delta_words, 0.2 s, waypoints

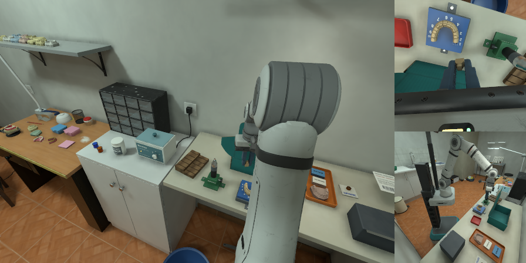R 200 528 556, 1 100 -1, -100 1 8, 14. Base. Camera 692, 0 56 83, 100 0 0

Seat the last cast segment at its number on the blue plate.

R right 14 down 37 cw 15 close 4
